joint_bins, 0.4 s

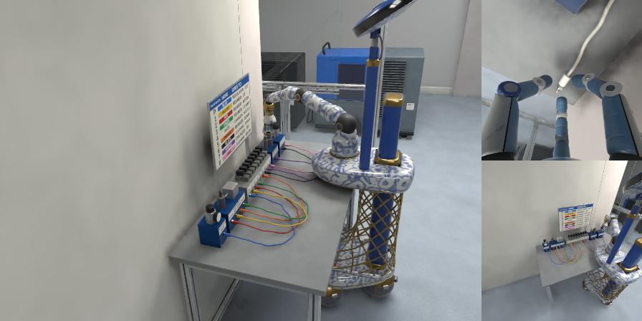R joints 34 69 4 43 -4 68 -31, 599 -341 875, -1 1 -100, 100 -1 -1, 34, tips 0 -24 146, 22 12 147, -22 13 146. Torso joints 570. Base. Camera -177 1983 1928, 36 -82 -45, -93 -36 -7

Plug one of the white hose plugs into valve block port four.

126 153 128 92 127 138 125 61 128 128 128 128 128 128 128 128 128 128 128 128 128
